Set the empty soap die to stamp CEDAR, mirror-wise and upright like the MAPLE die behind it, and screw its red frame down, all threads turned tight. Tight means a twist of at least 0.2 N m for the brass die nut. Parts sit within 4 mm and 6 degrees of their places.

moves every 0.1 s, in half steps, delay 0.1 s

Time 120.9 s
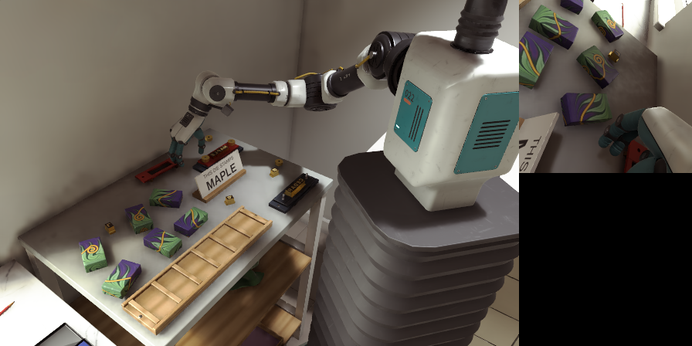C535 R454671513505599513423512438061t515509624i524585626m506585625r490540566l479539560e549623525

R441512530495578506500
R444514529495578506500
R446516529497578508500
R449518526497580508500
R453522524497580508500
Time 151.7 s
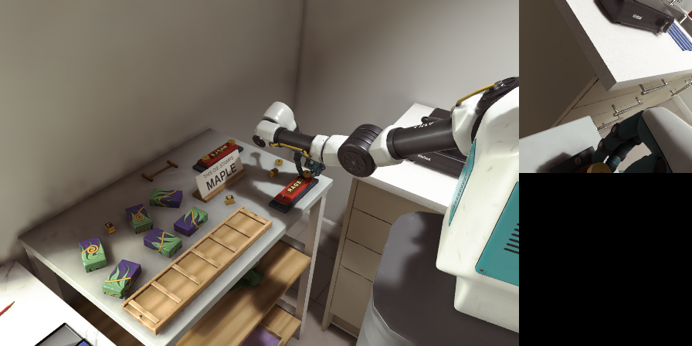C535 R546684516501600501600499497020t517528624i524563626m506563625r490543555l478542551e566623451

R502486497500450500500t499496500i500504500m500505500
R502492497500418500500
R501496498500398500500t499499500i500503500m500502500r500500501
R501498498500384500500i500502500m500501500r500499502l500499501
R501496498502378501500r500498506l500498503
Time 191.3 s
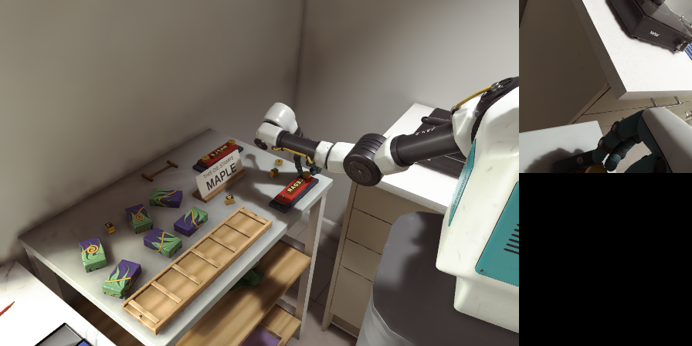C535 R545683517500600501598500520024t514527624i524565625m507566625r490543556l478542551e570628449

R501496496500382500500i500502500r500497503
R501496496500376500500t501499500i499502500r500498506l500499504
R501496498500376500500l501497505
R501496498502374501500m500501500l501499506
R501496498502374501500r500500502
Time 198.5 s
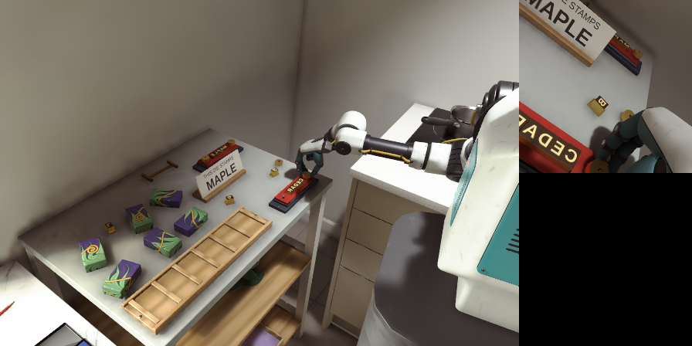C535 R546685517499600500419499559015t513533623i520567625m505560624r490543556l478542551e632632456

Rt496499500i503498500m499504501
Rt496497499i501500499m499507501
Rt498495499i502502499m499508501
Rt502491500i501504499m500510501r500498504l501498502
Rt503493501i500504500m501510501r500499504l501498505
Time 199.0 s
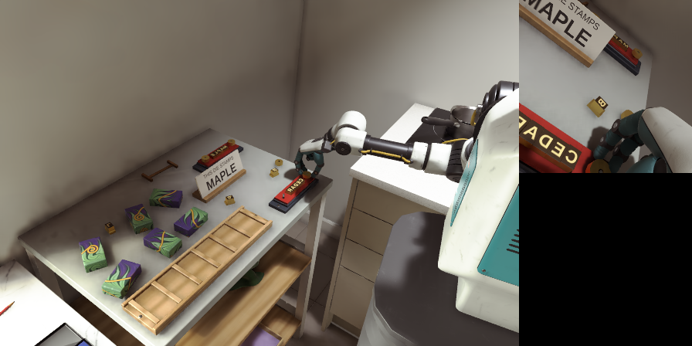C535 R546685516499600499420499560023t511529623i525569625m503565624r490543556l478542551e632632456

Ri499500501m503506501r500498507l501498505
R499494502t502500501m502500501l500499502
R486474512500502500500r500500503l500500502
R470454528501506498500r500500502l500500502
R446460559501508498500m501499500r500500502
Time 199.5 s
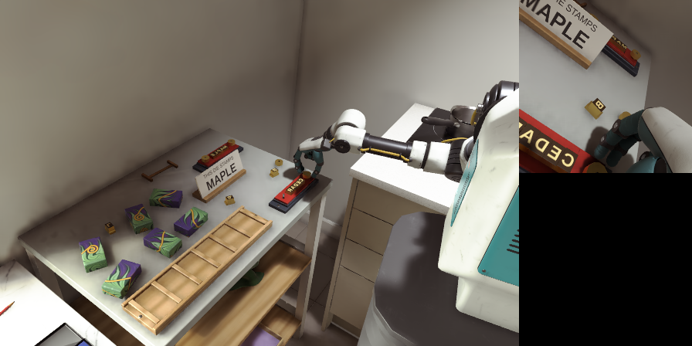C535 R545683518499600499420499560032t514524624i524570626m506571626r490541564l478539557e631631456

R429480584501508498500l500500502
R421502590501508498500r500500501
R426510584501506498500r500500501
R438522566501506498500l501500501
R458536546
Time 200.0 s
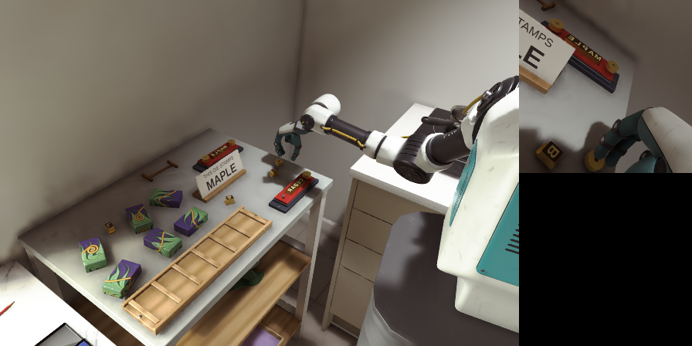C535 R529681537500600499424501565031t515524624i524570626m507570626r490540566l478539559e602632459

R479540524503504500500
R493526509
R499508502
hold
hold
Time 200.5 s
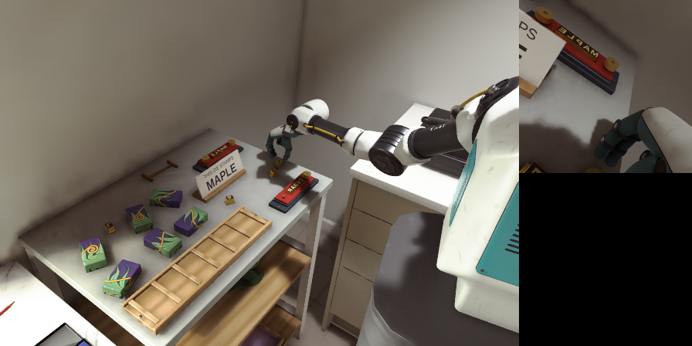C535 R524687542500600500425500566031t515524624i524570626m507570626r490541566l479539560e587627460

hold
hold
hold
R502496497
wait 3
R501502498t500495500i500505500m500505500
R504510498500498500500
R504516498
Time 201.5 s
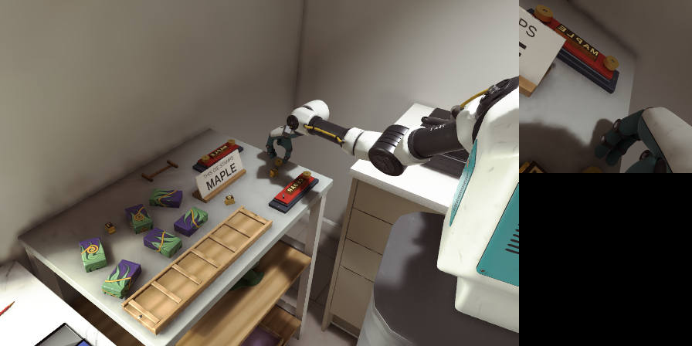C535 R525688542500600500425500567036t514522624i524572626m507573626r490541566l479539560e586627460

R502518497
hold
R501502496
hold
hold
hold
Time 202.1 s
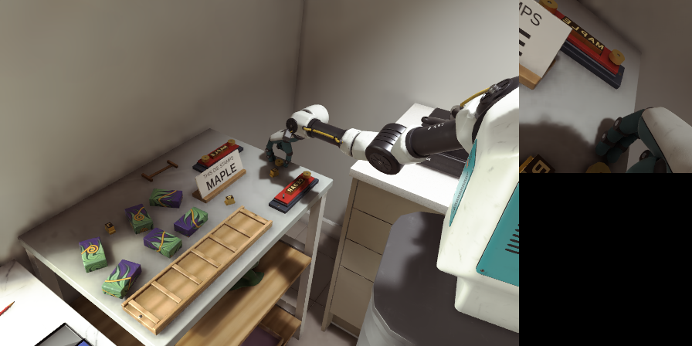C535 R525692542500600500425500566041t514519624i524575626m507575626r490541566l479539560e585626460

Rt501507500i500493500m500493500
Rt501513500i500487500m500487500
Ri500488500m500487500
Rt500504499i499497499m500497499
Rt501509497i499496498m499497498r500500498l500500498
Rt501516495i499493497m499495497r500500497
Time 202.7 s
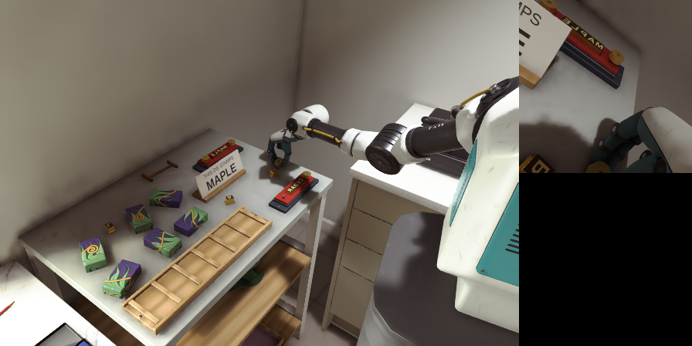C535 R525692542500600500425500566021t515528624i524565626m507564625r490541566l479539560e585626460

R501490496500498500500t501516495i499491497m500494497r500500497l501500497
R502470491500490500500m500494497r500500497
R502448484500480500500t502514496r500500497l501501497
R502442458500458500500r500500497
R503450428500438500500m500494498r500500497l500500498
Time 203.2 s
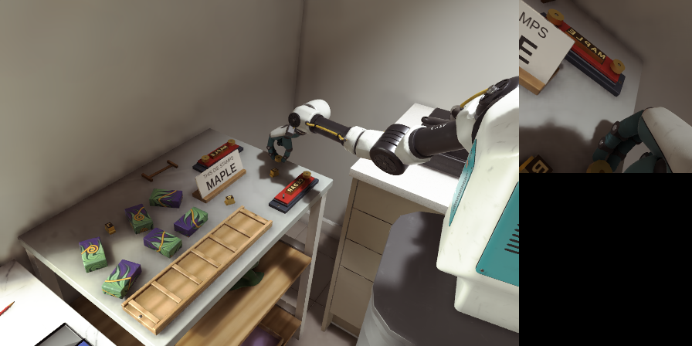C535 R525686541500600500419500559018t515531624i524564625m506563624r490540561l479540555e588627460

R503462403500426500500t502515496r500500497l500500498
R503466390500422500500
R504470383499420502500
R502474382497420500500r500501498l500501499
R502478382497420500500
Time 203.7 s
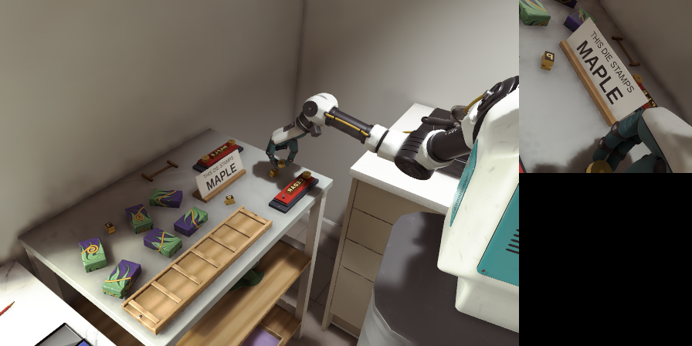C535 R525678518500600501400500504018t515531624i524564625m506563624r490540558l479540553e603631461

R501482383498422499500
R503486390498422499500r499501499l500501499
R503494400498424499500
R501508424497434500500
R499522453497452500500
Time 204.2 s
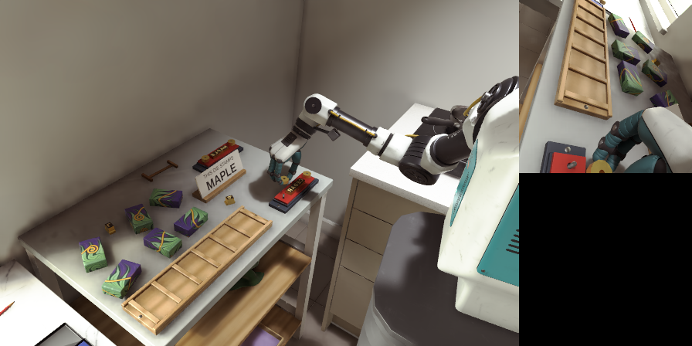C535 R526676493500600501417501444018t515531624i524564625m506563624r490542556l478542551e606633459

R499520476497472500500
hold
hold
R501496498
hold
hold
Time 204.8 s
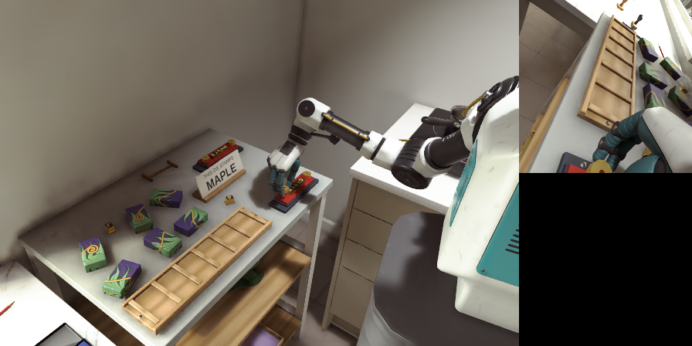C535 R526679489500600500428500431018t515531624i524564625m506563624r490542556l478542551e601634456

hold
R500496500
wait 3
R501498498
R501500498501500498500
R500502500
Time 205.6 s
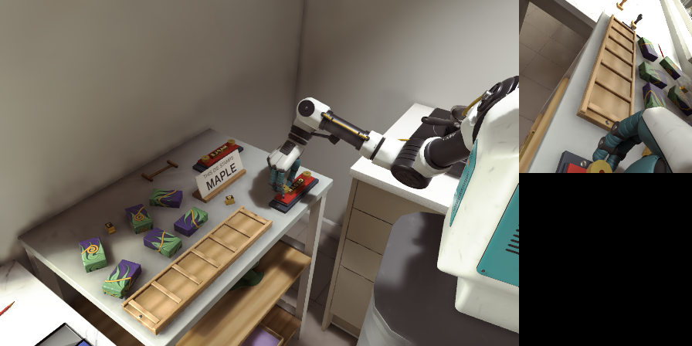C535 R526679489500600500427500431018t515531624i524564625m506563624r490542556l478542551e601634457

R500504500501500496500
R501504498
R500506497
R502508497m499495499r500501499
R500508497
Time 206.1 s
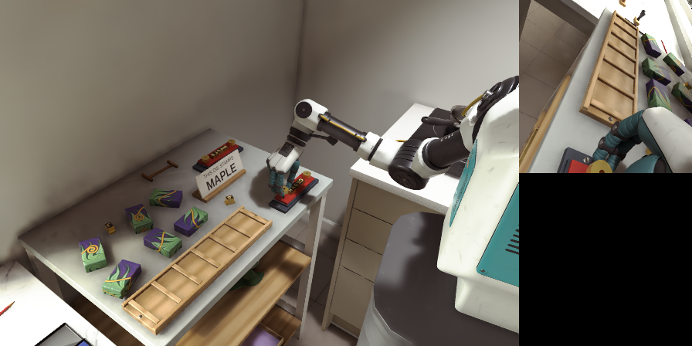C535 R526681490502600500428502431018t515531624i524564625m506563625r490542556l478542551e599634456

R502508497
R500508497
R501508498
R500506497
R501506498
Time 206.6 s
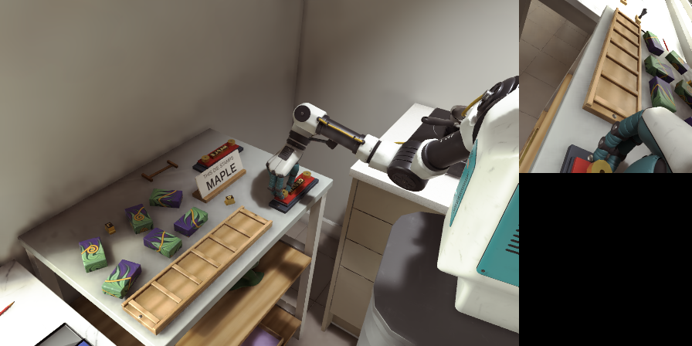C535 R526684490502600500428502431018t515531624i524565625m506563625r490543556l478542551e598635455

hold
hold
R501496498
hold
hold
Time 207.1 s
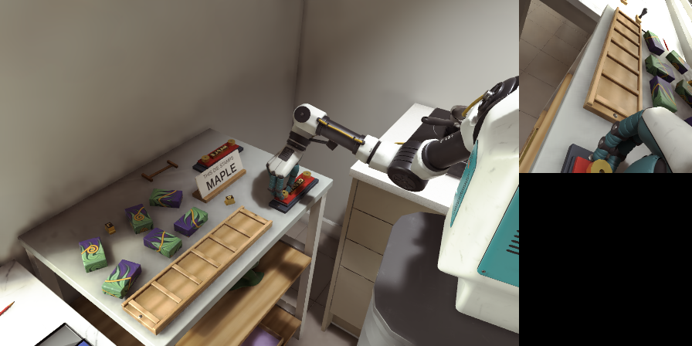C535 R526684490502600500428502431018t515531624i524565625m506563625r490543556l478542551e598635455

hold
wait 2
R500498497500522500500
R500498497500548500500
R501498498501580498500
R501498498501600498500
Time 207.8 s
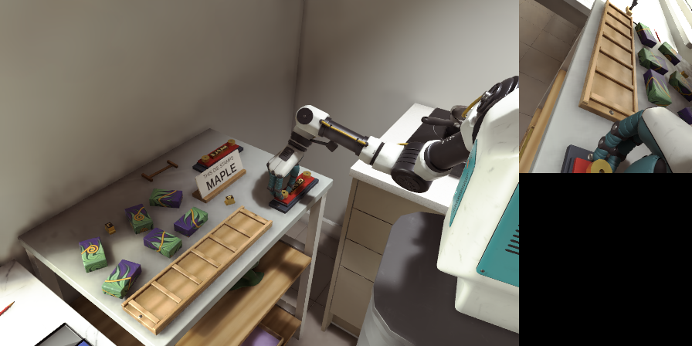C535 R526685490503600500419502441018t515531624i524565625m506563625r490543556l478542551e602636455

R501498498502612501500
R500498497502614501500
R498498499502614501500
R498498499500618500500i498490497m501495498
R498496499502620501500
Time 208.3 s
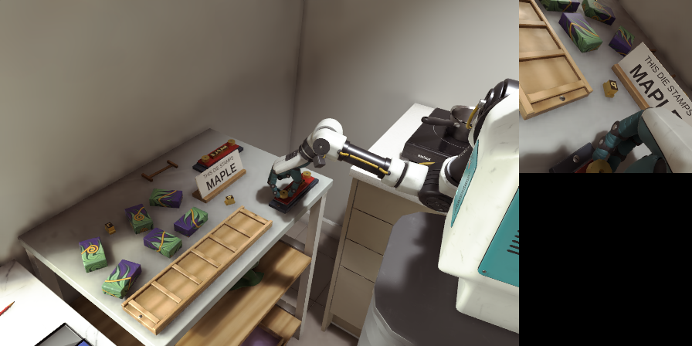C535 R526685489502600498403503523018t515531624i524565625m506563625r490543556l478542551e615644443

R497498500501626498500
R497498500501628498500
R497498500501632498500
R497496500501632498500
R499496502501634498500t502517495i498492498m500497499
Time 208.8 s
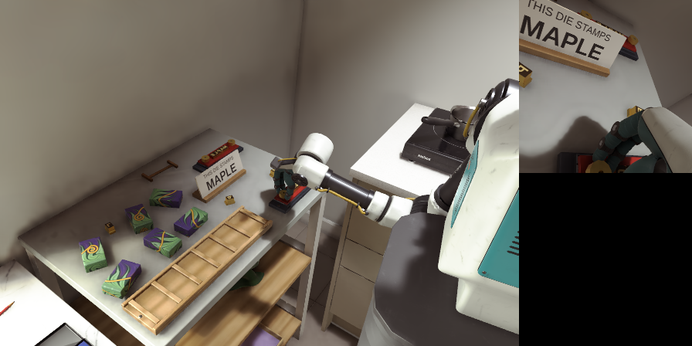C535 R526685489499600496467503594018t515530624i524564625m507562625r490543556l478542551e600652423

R499496502501632498500
R499496502502632497500
R499496502501626496500
R499496502500602497500
R502496501501574498500t505517494i499493498
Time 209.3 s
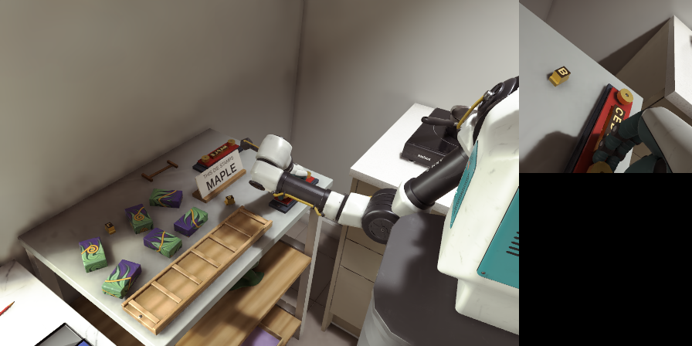C535 R526685489497600499567503575018t513530624i523563625m507563625r490543556l478542551e575645423

R502496501501540498500
Rt507517494m499495498
R503496502500504500500
hold
hold
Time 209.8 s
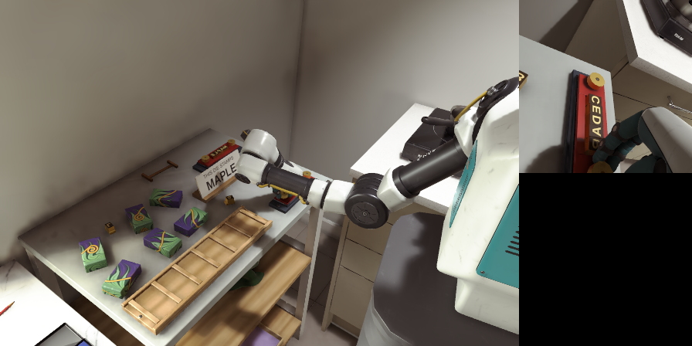C535 R526685489498600501588502548018t513530624i523563625m506563625r490543556l478542551e567639427

R502492501t505516496i499494498m500497499
R502488501500496500500t502507498i500497499m500499499
R502486501500472500500t500499500i500501500m500501500
R502484501500442500500t500497500i500502500m500502500
R502486501500408500500t500497500i500504500m500503500
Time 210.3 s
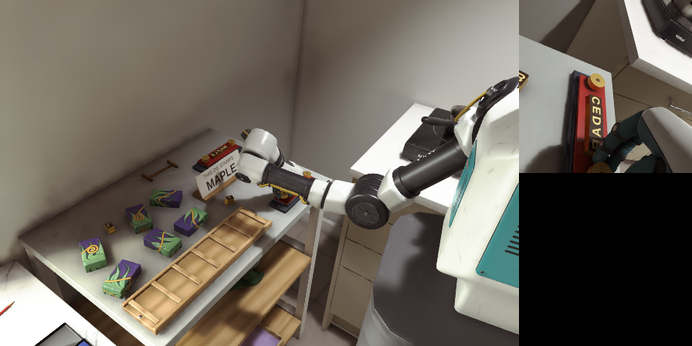C535 R526684489498600500585502552021t513528624i523563625m506563625r490543556l478542551e568640426

R501492498500384500500i500503500
R502498497500368500500
R502498497500364500500m500501500
R501498498500364500500
R498496499502366501500t501501500i500501500m500502500r500498502l500499501
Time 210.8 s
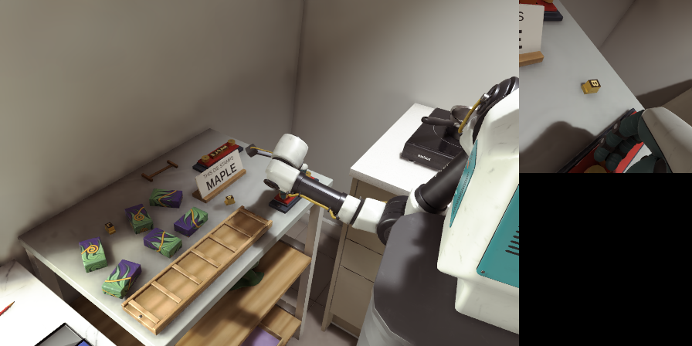C535 R526683490499600498511503599027t513525624i523567625m506566625r490543556l478542551e588651420

R497496498500368503500t501500500r500498506l501498505
R498496496499372502500
R498498496499376502500t501500500l500499503
R498498496499378502500i501501500r500500502l500500502
R500498497497380500500m501501501r500500502
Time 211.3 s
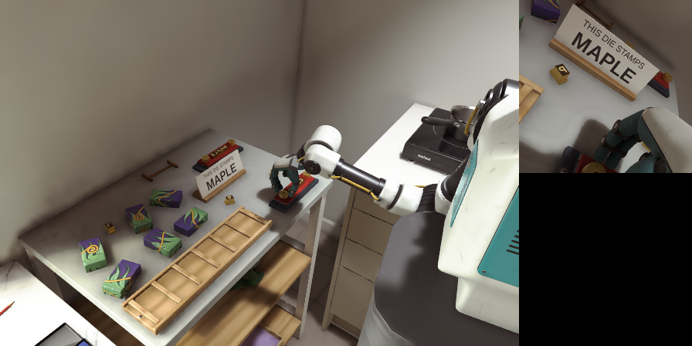C535 R526683490502600498419502559028t514525624i523568625m506568625r490541561l479540556e611649434

R498496499497382500500r500500502l500500502
R498496499497386500500r500500502
R498496499497388500500r500500502l500500502
R498496496497388500500r500500502
R498498496496402502500l501500501
